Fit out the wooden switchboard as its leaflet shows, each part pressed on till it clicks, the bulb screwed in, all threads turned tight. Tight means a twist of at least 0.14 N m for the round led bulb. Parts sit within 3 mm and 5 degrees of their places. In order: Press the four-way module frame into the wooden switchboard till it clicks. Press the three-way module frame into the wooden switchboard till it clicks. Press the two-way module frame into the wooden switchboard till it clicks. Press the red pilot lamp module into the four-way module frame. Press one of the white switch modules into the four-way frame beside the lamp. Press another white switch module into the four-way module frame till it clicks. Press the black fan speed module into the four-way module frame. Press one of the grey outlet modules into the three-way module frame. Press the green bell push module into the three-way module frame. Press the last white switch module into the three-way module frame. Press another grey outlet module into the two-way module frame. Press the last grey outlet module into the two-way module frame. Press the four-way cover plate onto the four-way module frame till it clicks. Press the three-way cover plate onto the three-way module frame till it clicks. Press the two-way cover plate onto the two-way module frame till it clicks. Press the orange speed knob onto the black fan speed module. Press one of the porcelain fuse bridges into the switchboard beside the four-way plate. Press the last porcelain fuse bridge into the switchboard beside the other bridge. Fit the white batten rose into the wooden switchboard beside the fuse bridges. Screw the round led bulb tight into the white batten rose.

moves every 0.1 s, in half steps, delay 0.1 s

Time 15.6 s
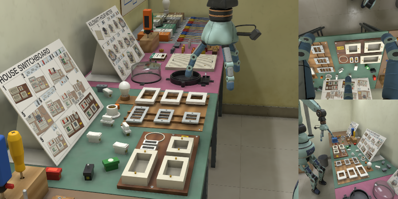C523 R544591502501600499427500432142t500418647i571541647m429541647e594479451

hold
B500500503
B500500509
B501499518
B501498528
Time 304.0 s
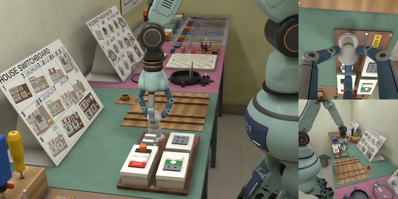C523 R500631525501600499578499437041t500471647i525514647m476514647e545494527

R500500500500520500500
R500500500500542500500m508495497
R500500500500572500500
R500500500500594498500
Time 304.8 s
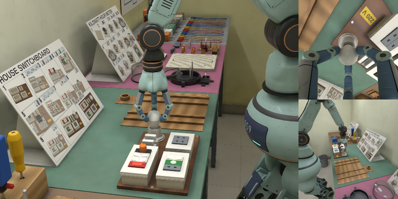C523 R500631525501600499488499401039t500472646i524514646m477514646e545494527

R502500500498608498500
R502500500498606498500
R500500500500606498500
R500500500500606498500
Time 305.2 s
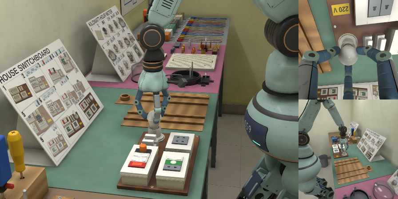C523 R500631525501600499420500440039t500472646i524514646m477514646e545494527

R500500498500608500500
R500500498500606500500
R500500500500606498500
R500500500498608498500
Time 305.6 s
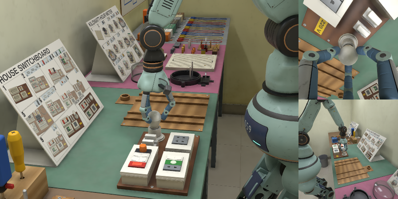C523 R500631525501600499401501517039t500472646i524514646m477513646e545494527

R500500498498610500500
R500500498500610500500i493495497m507494497
R500500498500606498500
R500500498500606498500
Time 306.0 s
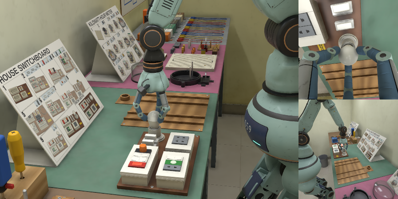C523 R500631525501600499445501584039t500472646i524514646m477513646e545494527

R500500500500606500500
R500500498500610500500
R500500498500608500500i491498497m506491496
R500500500500608500500i490500498m504488497
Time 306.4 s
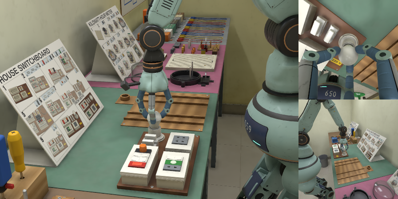C523 R500631525501600499522500598038t500473646i525510646m479518646e545494527

R500500500500610500500i490502498m503486497
R500502500500606498500
R500504498500596500500
R500504500500582500500i489503498
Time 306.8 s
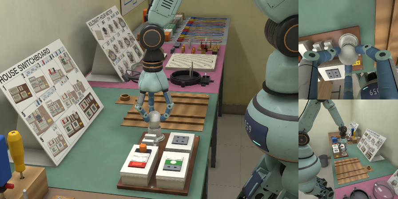C523 R500631525501600499585500553038t500473646i524511646m477514646e545494527

R500500500500550500500
hold
R500500500500504500500
R500500500
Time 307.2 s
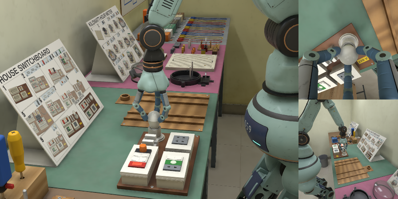C523 R500631525501600499597500526038t500473646i524514646m477513646e545494527

hold
Rm507493497
Rt500504499i493499498m505495498
Rt500501499i498499499m502498499
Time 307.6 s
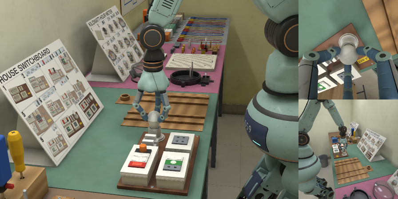C523 R500631525501600499597500526038t500473646i523514646m477512646e545494527

Rt500499500i501500500m499500500
Rt500497500i503502500m497501500
Rt500495500i504503500m496502500
Rt500483500i515509500m485509500
Rt500473500i523513500m477515500
Rt500472500i525514500m475516500
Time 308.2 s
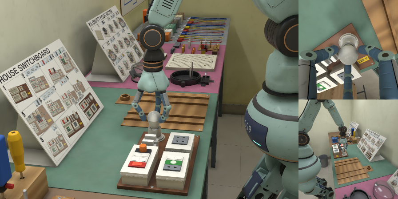C523 R500631525501600499597500525053t500465646i530518647m470516647e545494527

Rt500482500
hold
hold
hold
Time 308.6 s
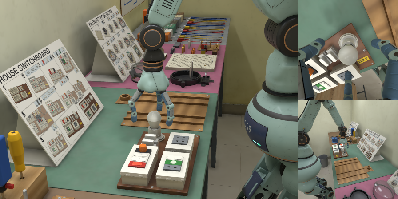C523 R500631525501600499597500525108t500437647i554531647m446531647e545494527

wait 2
R500496500
R502474500
R506450501
R516430501
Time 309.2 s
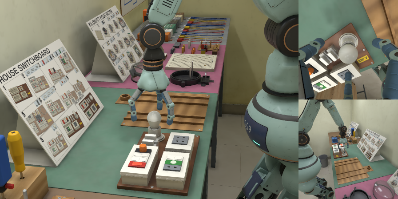C523 R500629525501600499597500525110t500437647i554532647m446532647e547493527

R529424501
R543428502
R556436504
R566450504
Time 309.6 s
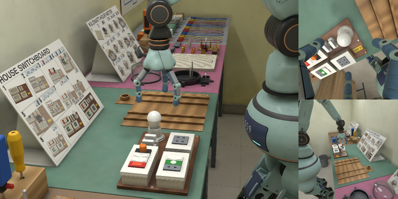C523 R506613525500600499597500525110t500437647i554532647m446532647e563484528

R568462504
R558476504
R541488503
R520496500
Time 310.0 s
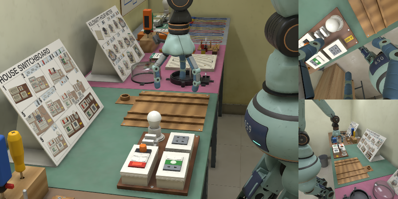C523 R520604526500600499597500525110t500437647i554532647m446532647e580479529

hold
R500500500
hold
hold
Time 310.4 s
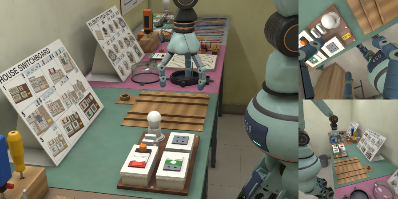C523 R523604526500600499597500525110t500437647i554532647m446532647e583478530

hold
hold
hold
hold
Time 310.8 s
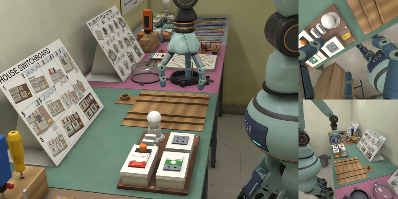C523 R523604526501600499597500525110t500437647i554532647m446532647e583478530

hold
hold
hold
hold
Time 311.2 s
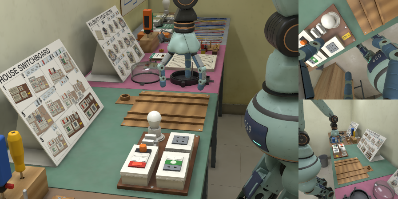C523 R523604526501600499597500525110t500437647i554532647m446532647e583478530

done
